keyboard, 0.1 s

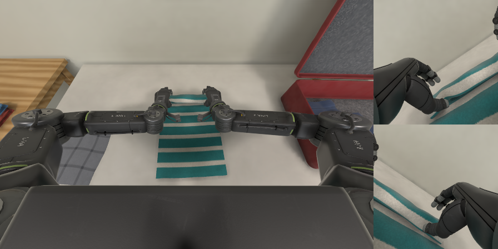R 85 475 416, -19 81 55, -2 -57 82, 36, tips 13 15 105, 18 62 106, 3 65 106, -11 63 103, -24 65 93. L -77 476 411, 15 82 56, 2 56 -83, 37, tips 13 -14 104, 18 -62 106, 3 -65 106, -11 -65 103, -24 -64 92. Base. Head 0 60. Camera 1284, 0 87 50, 100 0 0

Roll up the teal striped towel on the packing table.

R> r2 w2 k3 z6 thumb 0 1 1 ring 1 1 0 L> r3 w2 k3 z6 little 1 -1 0
